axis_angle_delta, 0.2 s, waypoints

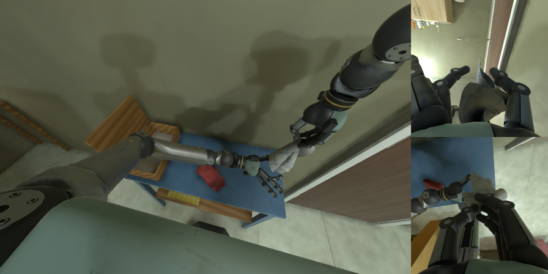R 470 -229 366, 1 1 -100, -10 -99 -1, 0, tips 0 -10 145, 23 0 146, 0 6 148, -23 -2 146. L 451 -232 168, 0 -100 -3, 100 0 0, 37, tips 0 28 145, 23 -103 129, 0 -26 147, -23 -100 132. Base. Camera 129 16 728, 60 14 -79, 23 -97 0

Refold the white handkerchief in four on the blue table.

right position: 0.0 0.0 0.0; thumb: 0.0 0.3 -0.1; index: 0.0 0.0 0.0; middle: 0.0 -0.5 -0.2; ring: 0.0 0.0 0.0
left position: 0.0 0.0 0.0; rotation: 0.86 0.41 0.32 0.1; gripper: 2.7; thumb: 0.0 -0.5 0.0; index: 0.0 0.0 0.0; middle: 0.0 0.6 0.0; ring: 0.0 -0.3 -0.3
base: 0.0 0.0 0.0
